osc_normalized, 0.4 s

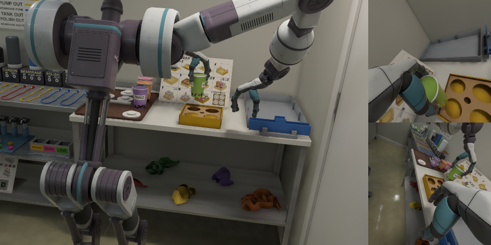R 447 -517 942, -1 0 -100, 58 82 -1, 82, tips 21 7 153, 30 109 155, 6 109 155. L 733 -274 1008, 0 1 -100, -71 70 0, 76, tips 21 -11 154, 30 -106 155, 5 -108 154. Base. Camera -1121 -403 1452, 93 10 -35, 13 -99 6

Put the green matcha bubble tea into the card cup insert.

[0.000, 0.000, 0.000, 0.000, 0.000, 0.000, -0.38, 0.000, 0.000, 0.000, 0.000, 0.000, 0.000, 0.000, 0.000, 0.000, -0.193, -0.461, -0.165, 0.000, 0.000, 0.000, -0.02, 0.000, 0.000, 0.000, 0.000, 0.000, 0.000, 0.000, 0.000, 0.000, 0.000, 0.000, 0.000]
